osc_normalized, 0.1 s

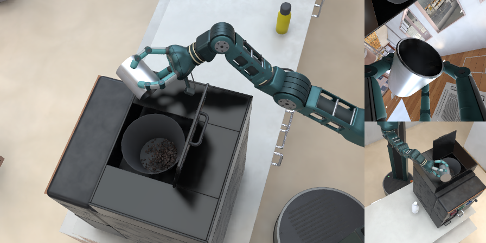R 510 585 807, 7 100 7, -28 -5 96, 73, tips 0 -73 151, 26 15 152, -27 16 152. Camera -115 652 1828, 40 -10 -91, -44 -89 -10

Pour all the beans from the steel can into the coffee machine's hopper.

[0.084, -0.055, -0.013, 0.018, 0.093, -0.061, 0.21, 0.000, 0.000, 0.000, 0.000, 0.000, 0.000, 0.000, 0.000, 0.000]
